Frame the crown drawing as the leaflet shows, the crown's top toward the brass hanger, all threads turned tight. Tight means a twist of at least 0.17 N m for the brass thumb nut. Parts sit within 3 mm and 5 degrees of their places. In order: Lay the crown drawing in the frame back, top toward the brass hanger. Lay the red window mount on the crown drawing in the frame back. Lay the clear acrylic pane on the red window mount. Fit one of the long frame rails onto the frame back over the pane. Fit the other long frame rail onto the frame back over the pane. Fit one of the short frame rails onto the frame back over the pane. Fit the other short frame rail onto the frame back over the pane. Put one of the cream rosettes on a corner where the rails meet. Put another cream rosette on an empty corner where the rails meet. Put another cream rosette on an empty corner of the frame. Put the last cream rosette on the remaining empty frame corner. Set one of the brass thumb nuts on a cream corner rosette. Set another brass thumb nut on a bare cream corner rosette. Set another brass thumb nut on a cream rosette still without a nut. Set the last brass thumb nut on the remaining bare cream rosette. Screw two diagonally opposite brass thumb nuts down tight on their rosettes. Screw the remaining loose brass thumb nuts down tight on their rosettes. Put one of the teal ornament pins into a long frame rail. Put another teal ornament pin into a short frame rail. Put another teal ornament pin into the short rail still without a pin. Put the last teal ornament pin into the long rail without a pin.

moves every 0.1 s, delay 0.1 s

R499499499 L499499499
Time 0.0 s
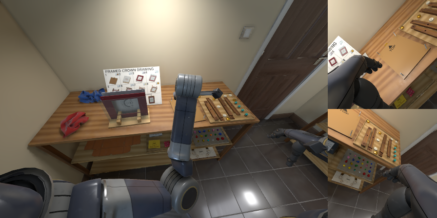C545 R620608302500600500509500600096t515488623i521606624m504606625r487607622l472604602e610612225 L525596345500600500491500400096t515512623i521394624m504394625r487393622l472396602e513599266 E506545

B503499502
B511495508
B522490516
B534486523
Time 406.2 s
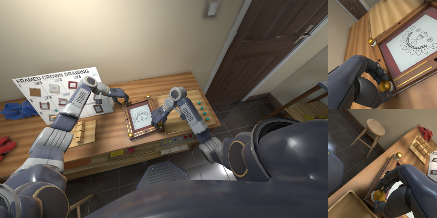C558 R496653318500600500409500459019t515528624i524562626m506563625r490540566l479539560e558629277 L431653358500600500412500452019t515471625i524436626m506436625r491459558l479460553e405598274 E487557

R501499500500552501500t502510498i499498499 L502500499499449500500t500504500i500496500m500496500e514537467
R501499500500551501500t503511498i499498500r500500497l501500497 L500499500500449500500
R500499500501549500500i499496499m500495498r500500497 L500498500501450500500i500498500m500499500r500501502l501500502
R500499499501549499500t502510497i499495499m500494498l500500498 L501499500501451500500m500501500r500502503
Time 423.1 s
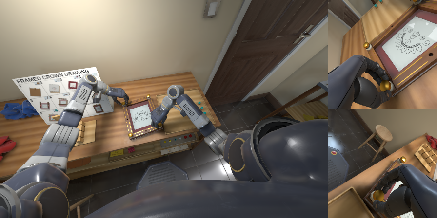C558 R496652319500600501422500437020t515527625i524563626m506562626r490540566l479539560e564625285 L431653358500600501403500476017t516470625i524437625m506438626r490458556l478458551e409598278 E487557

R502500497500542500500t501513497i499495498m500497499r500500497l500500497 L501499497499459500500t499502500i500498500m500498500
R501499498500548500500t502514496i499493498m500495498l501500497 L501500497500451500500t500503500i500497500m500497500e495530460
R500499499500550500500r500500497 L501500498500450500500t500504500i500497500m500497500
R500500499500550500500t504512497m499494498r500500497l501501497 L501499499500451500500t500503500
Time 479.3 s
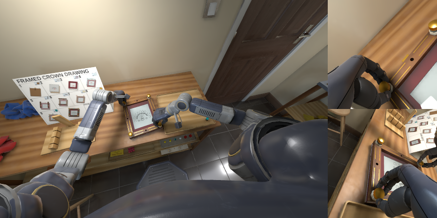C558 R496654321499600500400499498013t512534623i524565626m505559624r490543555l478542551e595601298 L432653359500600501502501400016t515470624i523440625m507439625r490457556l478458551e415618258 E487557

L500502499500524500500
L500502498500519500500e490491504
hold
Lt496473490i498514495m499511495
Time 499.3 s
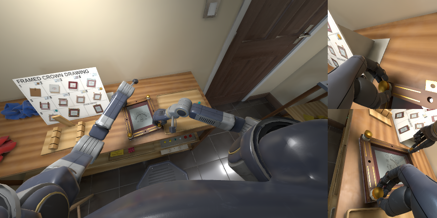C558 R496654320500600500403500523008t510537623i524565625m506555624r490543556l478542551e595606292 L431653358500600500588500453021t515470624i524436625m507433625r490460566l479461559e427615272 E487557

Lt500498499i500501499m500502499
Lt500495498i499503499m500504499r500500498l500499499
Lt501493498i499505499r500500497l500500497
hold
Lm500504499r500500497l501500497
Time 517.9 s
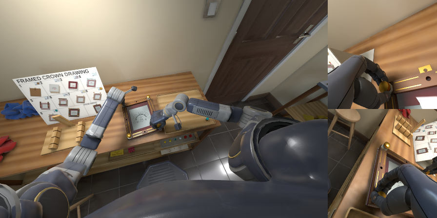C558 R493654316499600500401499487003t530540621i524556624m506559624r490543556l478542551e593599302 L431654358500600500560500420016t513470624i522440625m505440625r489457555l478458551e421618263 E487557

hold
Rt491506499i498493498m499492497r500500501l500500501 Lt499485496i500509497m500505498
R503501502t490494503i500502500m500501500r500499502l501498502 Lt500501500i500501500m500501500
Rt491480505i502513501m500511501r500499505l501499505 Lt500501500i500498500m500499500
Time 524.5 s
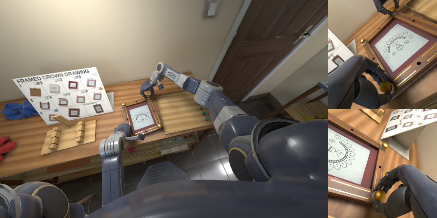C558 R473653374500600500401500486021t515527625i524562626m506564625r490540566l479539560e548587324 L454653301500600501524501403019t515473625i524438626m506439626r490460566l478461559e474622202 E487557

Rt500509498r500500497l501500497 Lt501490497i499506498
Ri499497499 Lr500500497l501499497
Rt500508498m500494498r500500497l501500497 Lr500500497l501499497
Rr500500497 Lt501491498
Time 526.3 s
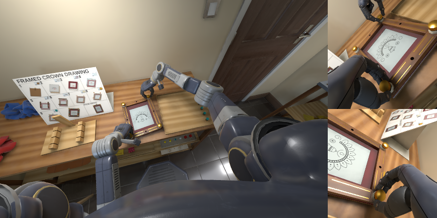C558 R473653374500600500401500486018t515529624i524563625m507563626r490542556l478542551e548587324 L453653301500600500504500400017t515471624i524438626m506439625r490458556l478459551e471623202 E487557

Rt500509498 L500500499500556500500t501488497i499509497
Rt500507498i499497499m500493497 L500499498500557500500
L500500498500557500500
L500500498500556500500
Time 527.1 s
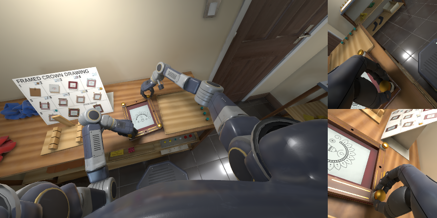C558 R473653374500600500401500486019t515529624i523563625m506562625r490543556l478542551e549587324 L454653301501600500400501496017t515471624i525439626m507439625r490457556l478458551e445632235 E487557

Rt500509498m500493497 L500499499500518500500e471495512
Rt500510498i500496499m500492497 L500499499500519501500e467493512
Rt500511497 L500499499500524501500e461488517
Rt500510498 L500499499500536500500e451479527
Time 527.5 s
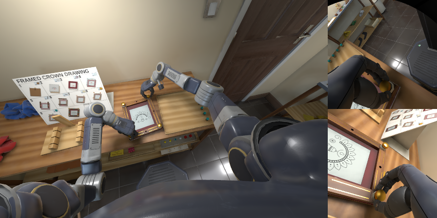C558 R473653374500600500401500486018t515529624i524562625m506562625r490543556l478542551e549587324 L454653301500600501403500526017t515471624i525439626m507439625r490457556l478458551e433629240 E487557

R501499499500504500500t500511497i499496499 L499500499500536500500t501492498i498506498m500504498e450473531
R501499499500518500500m500491496 L499500499500508500500t500498500i500502500m500501500e465481509
R501499499500531500500t500509498i499497500m500492497 L499499499500477500500t500501500i500499500m500499500e489499482
R501499498500537500500t500507498m500493497 L500499499500464500500t501503500i500498500m500498500
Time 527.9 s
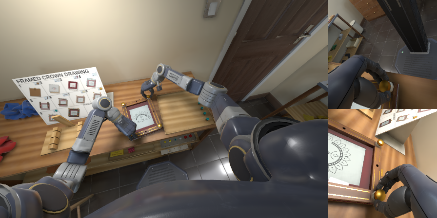C558 R473653374500600500400500497018t515530624i524563625m506562625r490543556l478542551e553589323 L454653301500600500416500555018t514471624i524438626m507438625r490457556l478458551e415621248 E487557

R501499498500537500500t501508498i499497499m499492497 L500500499500462500500t501504500i500497500m500498500
R501500498500535500500t502509497i499496498m499491496e513502497 L500500500501463500500t501504500i500496500m500498500
R501500498500535500500t503510498e504513493 L501499500501464500500t500501500
R500499498500537500500e494525487 L501499499500464500500m500499499
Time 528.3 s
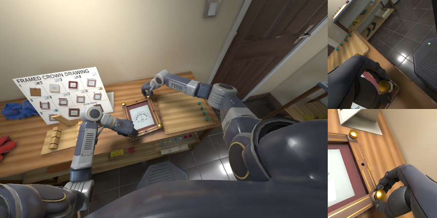C558 R473653374500600500416500554018t514530624i524562625m506563625r490543556l478542551e563589322 L454653301500600501400500497026t515475625i525434626m507434626r490457556l478458551e425627234 E487557

R500499499500539500500e485530484 L501499499500462500500i500497500r500501502l500501501
R500498499501541500500e476529484 L501499500500460500500t500499500i499499500r500502504
R501498499501542500500 L501499500500459500500i499499499r500501503l501502505
R501499499500543500500 L501499499500459500500i499501499r500501506l501501504
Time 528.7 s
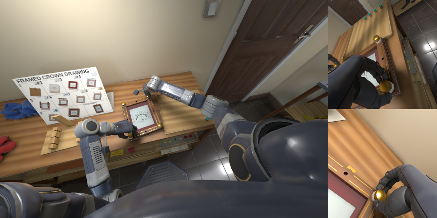C558 R473653374499600500453500588018t515530624i524563625m506563625r490543556l478542551e558601316 L454653301501600501414501448027t515474624i525432626m507433625r490458558l478459552e454632226 E487557

R500499499500542499500 L501500498500459501500r500501505
R500499499500541499500 L501501498500461501500r500500504l501501503
R500498499500539500500 L500500498500462501500t500498500i500501500m499501500r500500504l500501504e558462490
R500498499500538500500 L500500498500463501500t500494500i500504500m499505500e563449502
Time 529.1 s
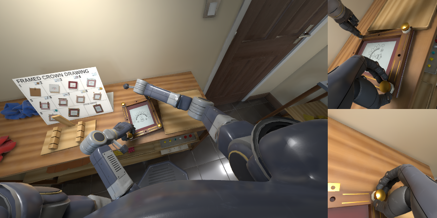C558 R473653374499600500521501598018t515530625i524563625m506562625r490543556l478542551e543602315 L454653301501600501467501406026t515474625i524433625m507433625r490459564l479461557e488621223 E487557

R500498499500538499500 L501500499500463501500e561439509
R500498499500536500500t501509497i499496499m500493497 L502499500500465500500t500495500i500504500m500505500
R500498499500512500500t500504499i500498500m500497499 L501499500500488501500t501500500i500499500m500505500
R500498499500480500500t500499500i500501500m500501500 L501500499500520501500t502495498i500501499m500502499r500500499e481526503
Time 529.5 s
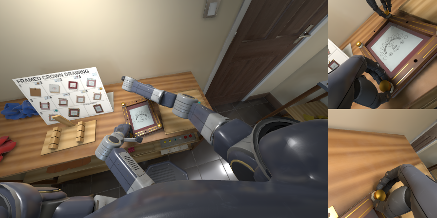C558 R473653374499600500564501577018t515529625i524562625m506562625r490543556l478542551e524596314 L453653301501600500515500401020t514471625i524436625m506437625r490459566l478461560e512598225 E487557

R500499499501459500500t500498500i500502500m500502500e547518504 L501500500501541501500t502490497i499503499m500503498r500500497l501499498e457553507
R500499498501450500500t500498500i500503500m500503500 L502499501501551500500t501486496i499506499m500504498l501499497e438561511
R501500498500449500500t500498500 L501499500501552500500i499505499r500500497
R500500499500456500500i500501500 L501499500500545500500t500487496r500500497l501499497e430543510
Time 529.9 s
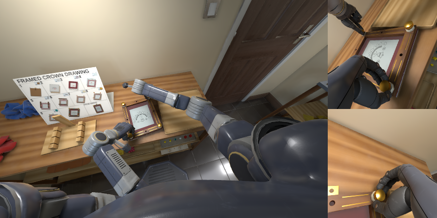C558 R473653374499600500511500599023t516527625i524565625m506565625r490543556l478542551e540601316 L453653301500600501458500409018t516470624i523437625m506439625r490459564l479461557e497615227 E487557

R500500499501463500500m500501500r500500501 L501499500500537499500r500500497
R501499499501467500500m500502500r500499502l500499501e525499500 L501499500501533499500t499488497m500503498r500500497l500500498
R501499499500474500500t499500500i500501500r500498506l501498505e519494504 L501499500501527500500r500500497l500500498e410517489
R501499499500481500500t499501500r500499504l500498504 L501500498500519500500e406507484
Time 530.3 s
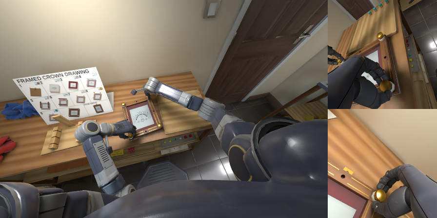C558 R473653374500600500458499591025t516526625i524566625m506567625r490542557l478541551e555603315 L453653302500600501417500445018t517470624i524436625m506439625r490459560l479460555e467630229 E487557

R501500499500485500500r500499503l501498506 L502501496499515499500t498488497r500499497l500499498
R501500499500486500500r500498503e507494503 L502500498500514499500
R501499499500486500500r500498504l501500504 L502499498500514499500
R501499499500486500500l500500502 L502499498500514499500m500506498r500499498l500499498
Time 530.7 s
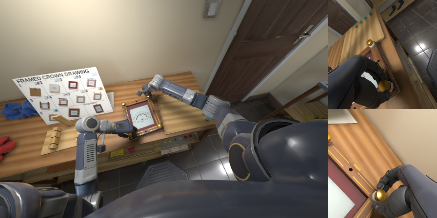C558 R473653374500600500440500580025t515526625i524567625m506567625r490540561l478539557e560601316 L454653301500600501407500463017t513469624i523436625m506437625r490459558l478459553e436630224 E487557

R501500499500486500500r500500502 L502500499500514499500
R501499499500484500500r500501501 L501500499500516500500
R501499498500476500500r500501501 L501500498500524500500
R501499499500468500500r500501501 L502499498500532500500e460481532
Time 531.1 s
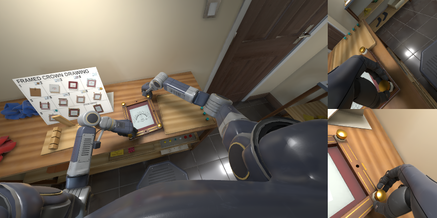C558 R473653374500600500421500561025t515527625i524567625m506567626r490540565l478539559e561599317 L453653301500600501401500489017t513469624i523436625m506437625r490458556l478458551e424627229 E487557

R501499500500464500500t500505500i500497501m500495500 L502499499500537500500t503489497r499499500e460476538
R500499499500461500500t500506500i500496501 L501500499500539500500e468473542
R500498498500459500500t500506500i500495500m500495500 L502499498500541500500e470466546
R499498497500471501500t500501500i500493500m500499500 L501499498500529500500t501493498i500502499m500503499e475468535
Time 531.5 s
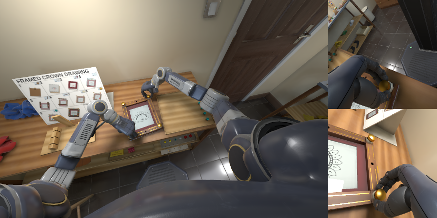C558 R474653374500600500402500518020t515529625i524565626m506564626r490540566l478539559e556595320 L453653301500600501407499536017t514469624i523437625m506437625r490457556l478458551e408618243 E487557

R500499497500503501500t500505499i500496499m500497499 L501500498500497499500t500498500i500501500m500501500
R501499497501530500500t501511497i499496499m500496498r500500498l501500499 L501500497500470499500t499501500i500499500m500498500e501511471
R501499497501540500500t501510497i499498498m500497498r500500497l501501497e525518488 L501499497500459500500t500503500i500498500m500497500
R500499497500541500500t502510497i499497498m500496498e511524483 L501500499500458500500t501503500i500496500m500497500
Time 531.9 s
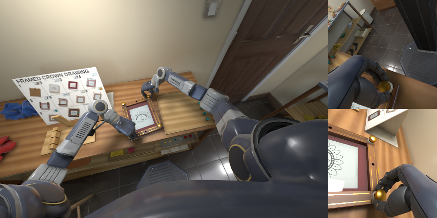C558 R474653374500600500401500515018t514530625i524562626m506563626r490540565l478539559e556595320 L454653300500600501408500540019t512471625i524437625m506436625r489457556l478458551e402613245 E487557

R499499498500541500500t503510497i499495498m500493497r500500497e497530479 L501500500500458499500i500498500
R499498499500543501500t504510497i499494498m500492497r500500497l500500498e486531477 L501500500500457500500t500501500r501500500
R499497499500544501500t504511497i499493498m500492497l500500498e478525480 L501499500500456500500t501501500r500500502l501501503e527513458
R499497499501546500500t504512497r500500497l500501498e471517484 L501499500501454500500r501503504l500501503e506498459
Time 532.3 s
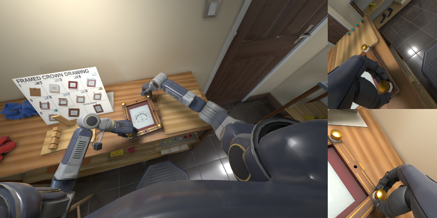C558 R473653374499600499435500576017t514531624i524563625m506564625r490540561l479540555e557607312 L454653301500600500405500469025t513473625i524434625m506433625r490457556l478458551e412622226 E487557

R499498499501550499500l501501498 L500500499500451500500i500499500r500502506l501502506e497490460
R500498499500551499500r500501497l500501498 L500500498500450500500t501500500r500501503l500501504
R500497499500547500500 L501499498500454499500r500500502l500500502e510498476
R500497499501544500500l500500498 L502499499500457499500t501498499r500500505l500501504e501497489
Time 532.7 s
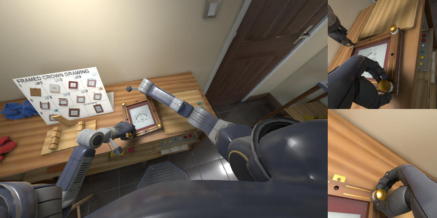C558 R473653374499600499501501600017t515531624i524563625m506564625r490541558l479541553e544611308 L454653301500600500449500414026t514474625i524433625m506433625r490459561l478460556e416620209 E487557

R500497499500543499500r500501498l500501498 L501500499500458500500t501494499i500504500m500505500e499499500
R500497500500544499500 L501499499500457500500t500494500l501501503e507506509
R500497499500540499500t502510497i499494499m500494498 L500499499500459500500t500496500r500500501e510511516
R501497498500524500500t502509497i499496499m500495498r499502499 L500499500501475500500t500501500i500499500m500502499
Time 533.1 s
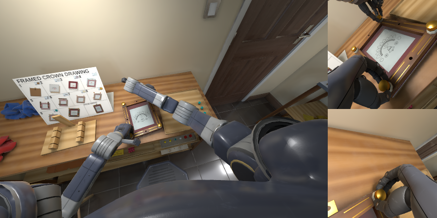C558 R473653374499600500555501583017t515531625i524563625m506563625r490542556l478542551e526603310 L454653301501600500502500400020t515470624i524435625m506435626r490459566l478461560e418621207 E487557

Rt502510497i499495499 L500499500500491501500t501497498i500501499m500504498r500500499l500500499
R501497499500501500500t502508498 Lt502491497i499503499m500504498r500500497l500500497
Lt502488497i499505499m500505498l501500497
Rr500500501 Li499504499r500500497
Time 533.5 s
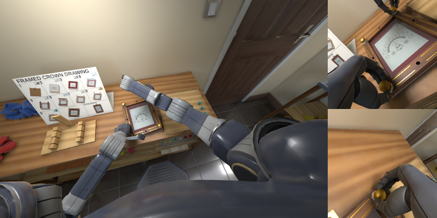C558 R473653374499600500572501570018t516531624i524563626m506564626r490543556l478542551e519598309 L454653301500600500525500403019t515470624i524436625m506436625r490459564l479461558e420623211 E487557

Lr500500497l501499497
Rm500495498
R501498499500488500500t501504499i499498499m500498499 L500500499500512500500t501492498m500504499r500500497e481490500
R501498499501470500500t500499500i500501500m500501500r500500499 L500500498500530500500t501494499i500502500m500503499r500500497l500500498
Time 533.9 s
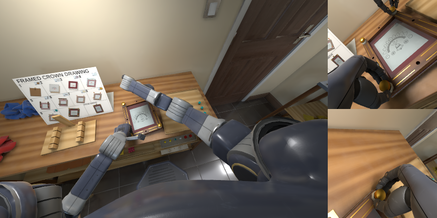C558 R473653374499600500570501571018t516531625i524563626m506564626r490543556l478542551e519597310 L454653301500600500522500403018t515469624i523436625m506437625r490460561l479460555e420623211 E487557

R501498498501459500500t499499500i500502500m500502500 L501500498500541500500l500500498e457473501
R501498498500454500500t499498500i500503500m500503500 L502500498500546500500t499493498i500504499m500503499r500499497l500500498
R501500498500452500500t499497500i500503500m500504500e544518495 L502500498500548500500t499492497i499506498m500505498l500499498
R501501499500453500500m500503500 L501500499500548499500m500506498e447448537
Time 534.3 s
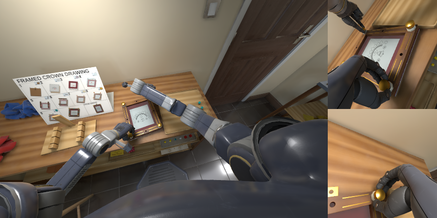C558 R473652374500600500515500599022t516529625i524566626m506566626r490543556l478542551e535608309 L454653301499600500462500408018t516468624i524435625m506436625r491459558l479460552e401611212 E487557

R501500499500455500500i500502500m500501500r500499501l500499501 L501500499500546499500t500492498i499505499r499499499
R502499499500455501500r500497503l501497503e530500502 L501499499501545500500l500499499
R502499498500455501500i499500500r500498506l500499504 L501499499500544500500r499499499e486473542
R502500499500456500500m500499500r500499504l500499503 L501499499500544500500
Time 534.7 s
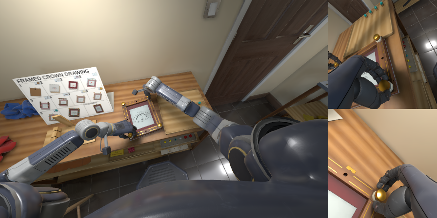C558 R473653374500600500449500586027t515526625i524568626m506568626r490541558l478540552e551611308 L454653301499600501412500453018t515469624i524436625m506436625r490458557l478459551e383590229 E487557

R502500499500456500500r500500503l500499506 L502499498500544499500
R502500500500457500500r500500502 L502499498500544499500
R501499500500457500500t500506500i500493500r500500505 L501499498500544500500e510495545
R501499499500456500500l501500502 L501499498500544500500
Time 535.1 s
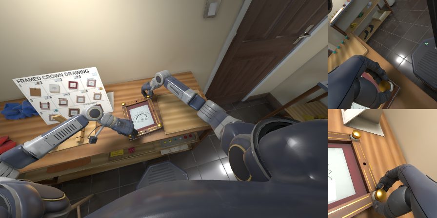C558 R474653374500600500407500538026t515526625i523568626m506567626r490541562l478539558e556606312 L454653301500600501401500517018t515470624i523437625m506437625r490458556l478458551e383587246 E487557

R501498499500456501500t500506500i500493500r500500503 L501499498500543500500i500503499m500504498r500499500e516491546
R500498498500482501500t500501500i500496499m500499500 L501499498500518500500t500496499i500501500m500502500
R500499498500518500500t500505498i499494498m500497499l500500499 L501499498500482500500t500501500i500499500m500499500r500501500
R500499497500538500500t500511496i499494497m500495498r500500497l500500498e514532477 L501499497500460500500t500502500i500498500m500498500r500501500e487507461
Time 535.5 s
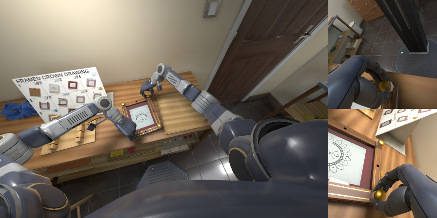C558 R473653373500600500400500501020t516529625i524563626m506567626r490540566l479539560e548598318 L454653300501600500415500552018t515470624i524436625m506437625r490457556l478458551e387584260 E487557

R500498497501544501500t501514496i499493498m500494498l501500497e501538468 L501500497500454500500t500502500i500497500m500497500
R500498499501547501500r500500497e490534467 L500500499500454500500i500498500
R500497500500547500500t504511497r500500497l501501497 L500500500500454500500
R500497500500545500500r500500497e481516480 L500500500500455500500r500500501l500501501
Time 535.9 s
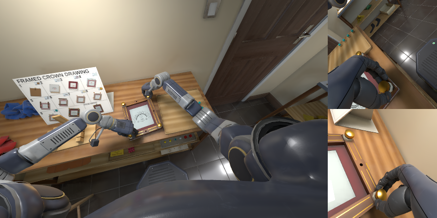C558 R473653374499600500417500555017t513532624i524562626m506566625r490540563l479539557e550612306 L454653301500600500400500496024t515473624i524434625m506434625r490458556l478458551e382586243 E487557

R500497500501544500500i498492498l500500498e470513480 L501499499500456500500r500501502l500500502e501508465
R500498499501544500500r500500497l500500498 L502499498500457500500t500501500
R501498499500544500500 L502499498500457500500r500500502l500500502e523539460
R501497500500545500500i498492497r500501497l500501498 L501500499500456500500r500500502
